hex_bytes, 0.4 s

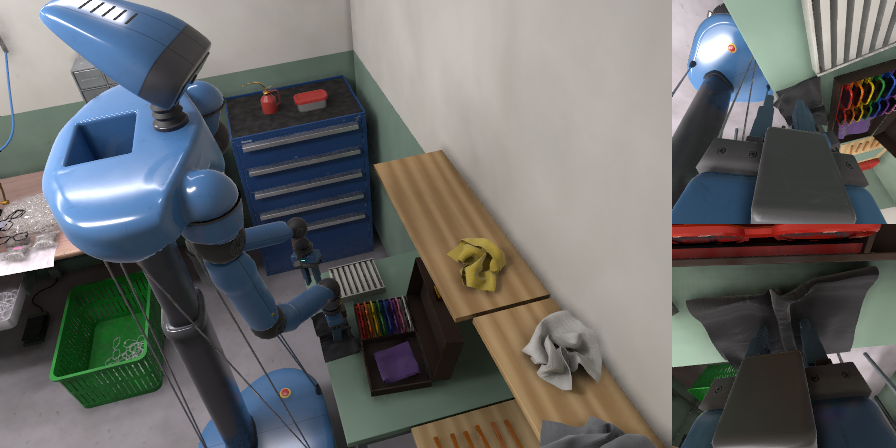R -139 1447 1083, 0 100 -1, 28 -1 -96, 44. L -209 1345 1237, 15 96 -23, 94 -21 -28, 30. Base. Camera 1463, -6 66 75, 100 9 0

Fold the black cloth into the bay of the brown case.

8047F880080080080066F800800800800800800AF5800800800
